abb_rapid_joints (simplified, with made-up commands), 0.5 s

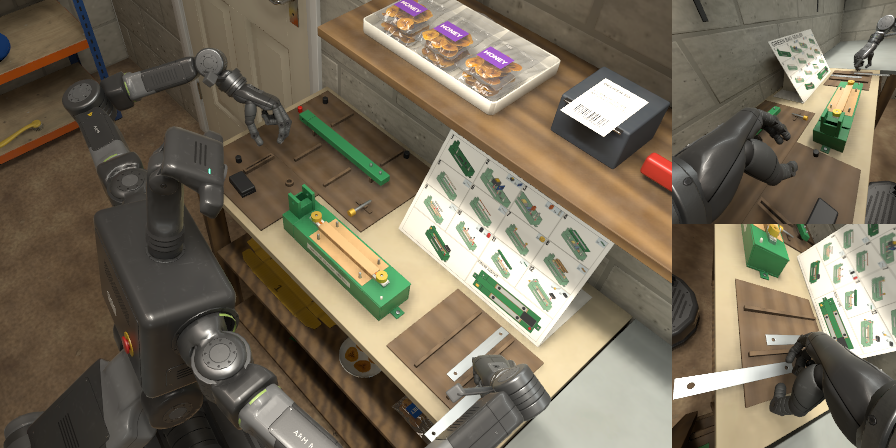R joints 103 77 -89 85 117 -74 -57, 494 -429 827, -4 -7 -100, 46 88 -8, 21, tips 17 21 106, 17 71 107, 6 44 74, -10 40 66, -22 39 60. L joints 102 93 -76 112 132 -60 -9, 418 309 948, -12 -51 -85, -85 49 -18, 35, tips 15 -22 124, 23 -72 125, 6 -72 125, -10 -40 66, -22 -39 59. Torso joints 151. Base. Camera -15 -746 2000, 32 55 -77, 86 -51 0
T_ROB_R: MoveAbsJ [103.3,77.1,-89.0,85.4,116.9,-73.6,-57.4], v10, fine, tool0;
T_ROB_R: g_MoveTo 21.0;
T_ROB_R: Set_thumb [16.7,21.3,106.1];
T_ROB_R: Set_index [16.9,71.1,107.2];
T_ROB_R: Set_middle [5.9,43.7,74.0];
T_ROB_R: Set_ring [-9.6,40.0,65.7];
T_ROB_R: Set_little [-21.5,39.0,59.5];
T_ROB_L: MoveAbsJ [101.6,92.8,-76.0,111.9,131.9,-60.3,-8.7], v10, fine, tool0;
T_ROB_L: g_MoveTo 34.9;
T_ROB_L: Set_thumb [14.8,-22.0,124.3];
T_ROB_L: Set_index [23.4,-71.5,125.2];
T_ROB_L: Set_middle [6.3,-72.1,125.2];
T_ROB_L: Set_ring [-10.2,-40.4,65.9];
T_ROB_L: Set_little [-21.8,-39.3,59.3];
Set_torso [151.4];
Set_base [0.0,0.0,0.0];

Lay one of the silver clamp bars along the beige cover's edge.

T_ROB_R: MoveAbsJ [103.4,76.6,-86.6,82.0,126.5,-94.4,-90.3], v150, fine, tool0;
T_ROB_R: g_MoveTo 19.8;
T_ROB_R: Set_thumb [16.8,23.3,106.1];
T_ROB_R: Set_index [17.0,71.2,107.1];
T_ROB_R: Set_middle [6.9,43.7,74.3];
T_ROB_R: Set_ring [-10.1,40.0,66.0];
T_ROB_R: Set_little [-21.3,39.1,59.3];
T_ROB_L: MoveAbsJ [101.6,92.8,-75.9,111.9,131.9,-60.3,-8.7], v10, fine, tool0;
T_ROB_L: Set_thumb [14.6,-22.3,124.3];
T_ROB_L: Set_index [23.4,-71.1,125.2];
T_ROB_L: Set_middle [6.3,-71.7,125.2];
T_ROB_L: Set_little [-21.5,-39.3,59.4];
Set_base [0.2,0.0,0.0];
